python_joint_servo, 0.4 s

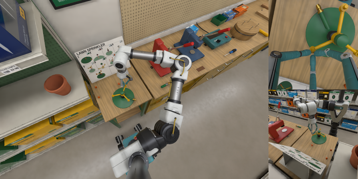R joints 117 47 -103 101 -74 91 153, 498 -165 119, 0 0 -100, 19 98 0, 5, tips 0 -13 197, 7 5 197, -5 2 196. Torso joints 303. Camera 94 -37 906, 37 -20 -91, -48 -88 0
arm.servo_j([2.047, 0.828, -1.794, 1.771, -1.298, 1.593, 2.676])
arm.gripper.move(0.005)
arm.move_thumb(0.000, -0.013, 0.197)
arm.move_index(0.007, 0.005, 0.197)
arm.move_middle(-0.005, 0.002, 0.196)
torso.move(0.303)

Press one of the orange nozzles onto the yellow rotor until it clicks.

arm.servo_j([1.983, 0.681, -1.810, 1.529, -1.317, 1.562, 2.575])
arm.gripper.move(0.038)
arm.move_thumb(0.000, -0.026, 0.199)
arm.move_index(0.022, 0.012, 0.199)
arm.move_middle(-0.022, 0.012, 0.199)
